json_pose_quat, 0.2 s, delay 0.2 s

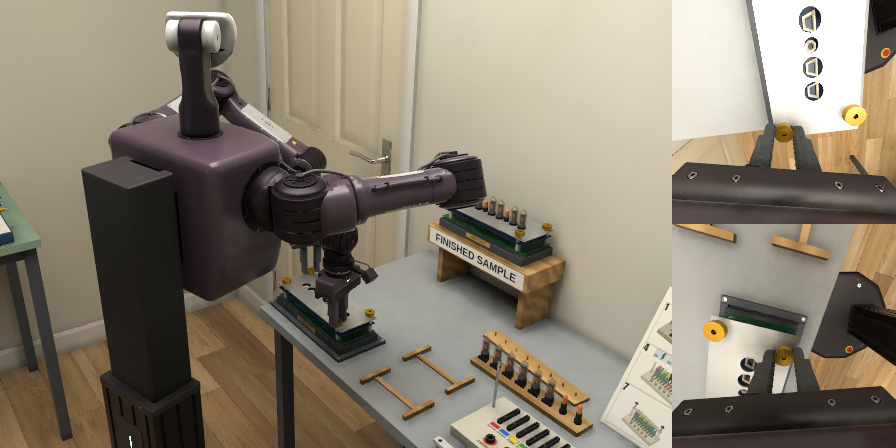R 321 -106 886, 0 0 -100, -100 -7 0, 22. L 463 100 886, 0 0 -100, -88 47 0, 22. Base. Camera -716 -944 1741, 70 57 -42, 63 -77 1
{"right": {"position": [0.321, -0.106, 0.886], "rotation": [0.003, -0.730, 0.683, 0.000], "gripper": 0.022}, "left": {"position": [0.463, 0.100, 0.886], "rotation": [0.001, 0.513, -0.858, -0.001], "gripper": 0.022}, "base": [0.000, 0.000, 0.000]}

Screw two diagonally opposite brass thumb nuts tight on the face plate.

{"right": {"position": [0.321, -0.106, 0.885], "rotation": [0.002, -0.713, 0.701, 0.000], "gripper": 0.036}, "left": {"rotation": [0.001, 0.513, -0.859, -0.001], "gripper": 0.036}}
